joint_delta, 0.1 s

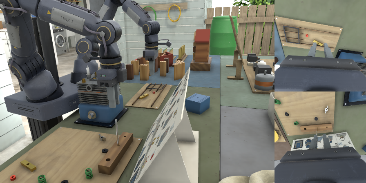R joints 9 34 14 82 -30 69 7, 530 -249 183, -1 0 -100, -15 99 0, 19. L joints 13 25 16 104 -32 57 -147, 446 242 154, 0 0 -100, 22 -98 0, 26. Torso joints 524. Base. Camera 926 -806 462, -45 82 -34, 88 47 -5

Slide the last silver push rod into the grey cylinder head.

R515521493477495490480500 B500500500
